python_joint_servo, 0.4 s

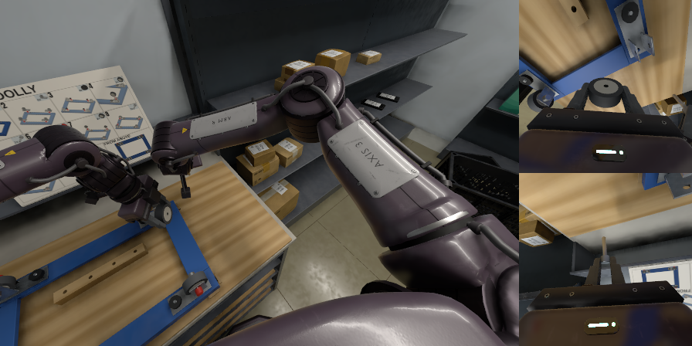R joints 103 -1 -117 74 -54 -24 -17, 662 55 172, 71 3 -71, -4 100 0, 16. L joints 98 44 -102 99 -70 11 41, 502 140 146, 2 -25 -97, 96 -27 9, 59. Torso joints 772. Base. Camera 132 -25 642, 63 -23 -74, -34 -94 0
right.servo_j([1.791, -0.012, -2.040, 1.300, -0.949, -0.427, -0.289])
right.gripper.move(0.016)
left.servo_j([1.711, 0.764, -1.788, 1.736, -1.216, 0.198, 0.713])
left.gripper.move(0.059)
torso.move(0.772)
base.move(0.000, 0.000, 0.000)

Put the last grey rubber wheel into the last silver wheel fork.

right.servo_j([1.792, -0.010, -2.040, 1.303, -0.950, -0.429, -0.288])
right.gripper.move(0.000)
left.servo_j([1.725, 0.732, -1.858, 1.497, -1.133, 0.363, 0.006])
left.gripper.move(0.049)
